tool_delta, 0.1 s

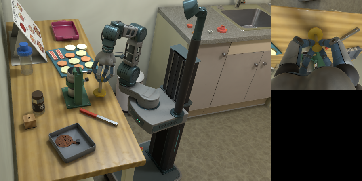R -81 974 1379, -13 98 -18, -34 -21 -92, 26, tips 0 -22 157, 22 0 158, 0 23 157, -23 0 157. Base. Camera 2173, 7 60 80, 99 -11 0

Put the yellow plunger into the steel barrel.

R496484457484496504485t500524487i464500476m500467479r535500478 B500500500
